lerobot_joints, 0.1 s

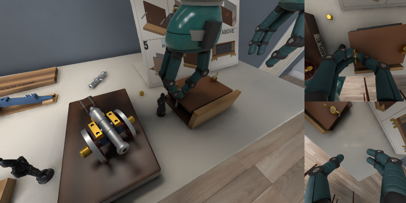R joints 77 46 -58 79 80 -95 44, 535 -184 113, -1 0 -100, 100 5 -1, 55, tips 0 -37 145, 12 36 146, -12 36 146. L joints 88 34 -80 101 -96 82 29, 393 9 67, -1 0 -100, 55 -83 -1, 3, tips 0 13 145, 12 -9 146, -12 -6 146. Torso joints 486. Base. Head 15 45. Camera 187 21 225, 68 18 -71, 26 -97 0
{"right_j1.pos": 77.0, "right_j2.pos": 45.9, "right_j3.pos": -58.2, "right_j4.pos": 79.3, "right_j5.pos": 80.5, "right_j6.pos": -95.1, "right_j7.pos": 43.7, "right_grip.pos": 44, "right_thumb_x.pos": 0.0, "right_thumb_y.pos": -36.8, "right_thumb_z.pos": 145.0, "right_index_x.pos": 11.5, "right_index_y.pos": 35.5, "right_index_z.pos": 146.4, "right_middle_x.pos": -11.5, "right_middle_y.pos": 35.9, "right_middle_z.pos": 146.4, "left_j1.pos": 87.6, "left_j2.pos": 33.6, "left_j3.pos": -80.1, "left_j4.pos": 100.9, "left_j5.pos": -95.6, "left_j6.pos": 81.8, "left_j7.pos": 28.7, "left_grip.pos": 2, "left_thumb_x.pos": 0.0, "left_thumb_y.pos": 12.9, "left_thumb_z.pos": 145.3, "left_index_x.pos": 11.5, "left_index_y.pos": -8.7, "left_index_z.pos": 145.9, "left_middle_x.pos": -11.5, "left_middle_y.pos": -5.8, "left_middle_z.pos": 145.6, "t1.pos": 485.7, "forward.pos": 0.0, "left.pos": 0.0, "turn_left.pos": 0.0, "pan.pos": 15.1, "tilt.pos": 45.1}

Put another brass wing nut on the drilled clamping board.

{"right_j1.pos": 77.1, "right_j2.pos": 45.9, "right_j3.pos": -58.2, "right_j4.pos": 79.2, "right_j5.pos": 80.5, "right_j6.pos": -95.1, "right_j7.pos": 43.7, "right_grip.pos": 44, "right_thumb_x.pos": 0.0, "right_thumb_y.pos": -37.1, "right_thumb_z.pos": 145.1, "right_index_x.pos": 11.5, "right_index_y.pos": 36.2, "right_index_z.pos": 146.3, "right_middle_x.pos": -11.5, "right_middle_y.pos": 36.2, "right_middle_z.pos": 146.4, "left_j1.pos": 88.2, "left_j2.pos": 33.8, "left_j3.pos": -81.0, "left_j4.pos": 100.9, "left_j5.pos": -95.3, "left_j6.pos": 81.2, "left_j7.pos": -0.8, "left_grip.pos": 0, "left_thumb_x.pos": 0.0, "left_thumb_y.pos": -5.2, "left_thumb_z.pos": 136.3, "left_index_x.pos": 11.5, "left_index_y.pos": 6.2, "left_index_z.pos": 139.1, "left_middle_x.pos": -11.5, "left_middle_y.pos": 4.7, "left_middle_z.pos": 140.8, "t1.pos": 485.6, "forward.pos": -0.1, "left.pos": 0.0, "turn_left.pos": 0.0, "pan.pos": 15.2, "tilt.pos": 45.0}
